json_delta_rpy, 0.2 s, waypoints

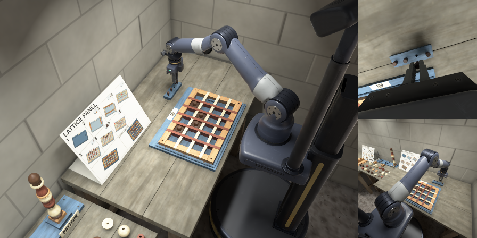R 650 -191 80, 0 -1 -100, -1 -100 1, 12. Base. Camera 36 1026 1227, 30 -61 -73, -90 -43 -1

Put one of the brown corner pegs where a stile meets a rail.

{"arm": {"position": {"x": -34.2, "y": -2.7, "z": 20.3}, "rotation": {"roll": -0.3, "pitch": 0.1, "yaw": -0.2}, "grip": 0.00}, "base": {"forward": 0.1, "left": -0.4, "turn_left": 0.0}}
